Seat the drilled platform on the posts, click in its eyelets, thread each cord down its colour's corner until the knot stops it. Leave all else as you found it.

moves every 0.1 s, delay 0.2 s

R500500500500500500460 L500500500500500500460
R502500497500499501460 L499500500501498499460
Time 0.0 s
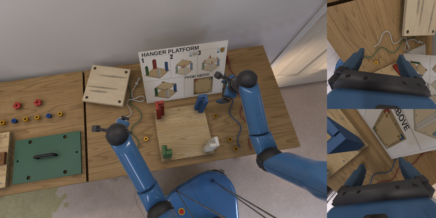C570 R570741358484597520530485594094e601709274 L452730308485595529534477591094e497706227

R505500493499498503460 L498500500503496498460
R511500486498497506500 L497500501506492495460
R518501478498496509460 L495500501509488491470
R524501469497495513470 L493499501512483488500
R529500461497494516500 L491499502514479485500
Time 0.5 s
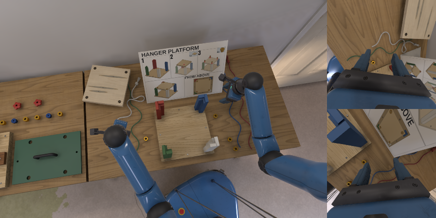C570 R573741354477596518527489596059e603710271 L451730309488593534524469592053e497706226

R531499458498494518500 L490499503515478482500
R530498458499496520500 L490499502514478481500
R525497462501499519500 L490499502513478480500
R519496469502501516500 L490499503513478480500
R514497478501502512500 L489499503512479479500
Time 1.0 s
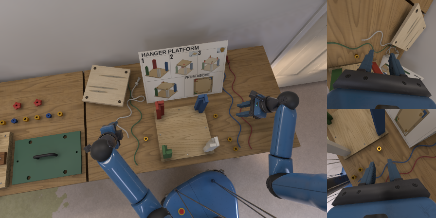C570 R588740334448585512521499598036e609713251 L446730310498585553479448583044e495707221

R509498487501502508500 L489498502512480478500
R505499493 L490498502511480477500
R502500498500500501500 L490499502511480477500
L490499502510481476500
L490498502510482475500
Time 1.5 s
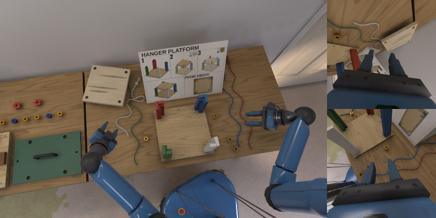C570 R595739323433572516523500597036e606712240 L440729312506568573424455547044e493708216

L490497502510483475500
L490498501510483475500
L489498501510483474500
L489498501509484473500
L490498501509485473500
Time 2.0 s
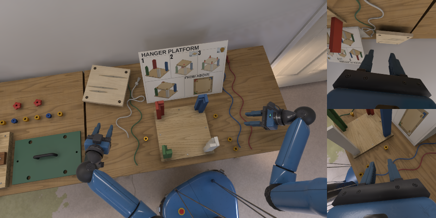C570 R595739323432572516523500597036e606712241 L434728313507549587401494511044e493708213

L489498501509485473500
L489498500510486473500
L489498500510487473500
L489498500509487472500
L489498500510487472500
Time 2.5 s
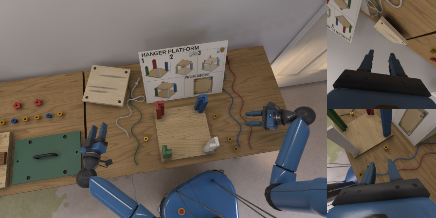C570 R595739323432572516523500597036e606712241 L428727313502530595413547487044e492709212

L489499500510488472500
L489499500510489471500
L488498500510489471500
L488498500511490472500
L489499500510491474500
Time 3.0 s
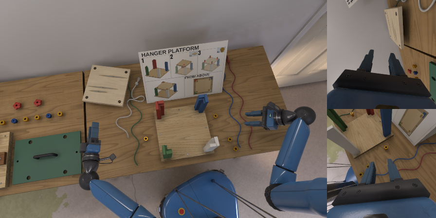C570 R595739323432572516523500597036e606712241 L422727313492515599450585483044e492709211

L491500500508492478500
L493499499507494484500
L496500499505497489500
L498500499502498494500
L499499500
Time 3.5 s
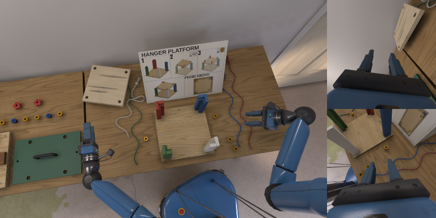C570 R595739323432572516523500597036e606712241 L416726313481504598497600496044e492709212

L500500500500500500500
L500500500
hold
B500503496
B500512487
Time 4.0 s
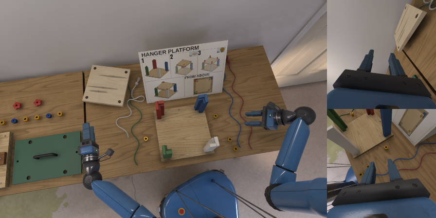C570 R595739323432572516523500597036e606712241 L416726313480504598501600496044e492709212

B500524476
B501534465
B501542456
B502547450
B502549448
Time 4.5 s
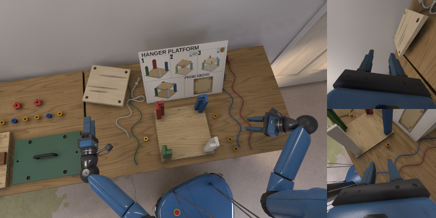C570 R595739316434572522532500595036e600712234 L416726322488504599500600496044e485709213

B502549448
B501546451
B501539457
B501531467
B501521478
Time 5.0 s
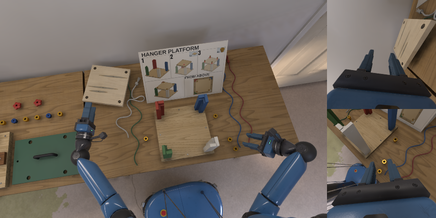C570 R591739298440572535550500587036e581712217 L416726339508504600500600496044e463709219

B500510489
hold
R504501500
hold
hold
